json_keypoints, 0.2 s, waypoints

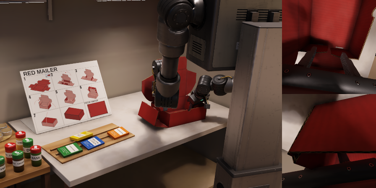R 558 -111 30, 53 -6 -84, -23 95 -21, 36. L 492 109 89, 3 -8 -100, -98 -19 -1, 67. Base. Camera -1029 740 741, 89 -30 -34, -31 -95 5
{"right": {"points": [494.0, -104.4, 131.1, 564.5, -137.9, 35.8, 551.7, -84.7, 24.1]}, "left": {"points": [489.2, 119.4, 208.2, 449.6, 101.1, 88.2, 535.3, 117.6, 89.1]}, "base": [0.0, 0.0, 0.000]}

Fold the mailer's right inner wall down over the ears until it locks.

{"right": {"points": [497.2, -113.1, 123.1, 568.2, -140.3, 27.5, 557.4, -96.6, 18.1]}, "left": {"points": [491.0, 118.7, 202.7, 450.0, 100.1, 83.1, 536.0, 116.8, 83.2]}, "base": [-0.1, 0.0, 0.000]}
